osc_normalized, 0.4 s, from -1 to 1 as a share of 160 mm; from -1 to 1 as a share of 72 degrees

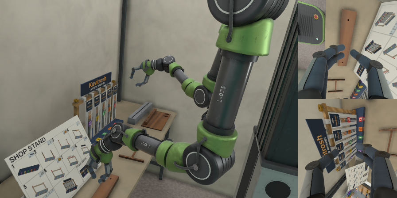R 571 -498 406, 62 1 -78, -78 0 -62, 40, tips 0 -29 145, 12 28 147, -12 28 147. L 475 81 163, 10 0 -99, 99 13 10, 13, tips 0 16 145, 12 -14 147, -12 -14 147. Base. Camera 104 728 794, 27 -89 -36, -94 -32 10

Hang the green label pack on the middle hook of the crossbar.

done
